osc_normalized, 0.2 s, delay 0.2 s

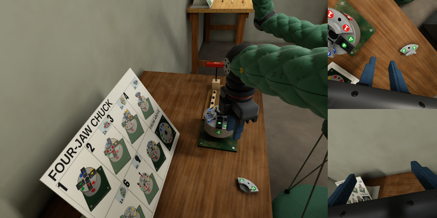R 552 -456 1308, 94 16 -29, 4 -93 -37, 110. L 559 74 962, 0 -1 -100, -27 96 -1, 26. Camera 711 543 1416, 6 -79 -61, -100 -2 -8

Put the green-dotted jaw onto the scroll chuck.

[0.000, 0.000, 0.000, 0.000, 0.000, 0.000, -1.00, -0.062, 0.197, -0.121, -0.013, -0.001, -0.466, 0.52]
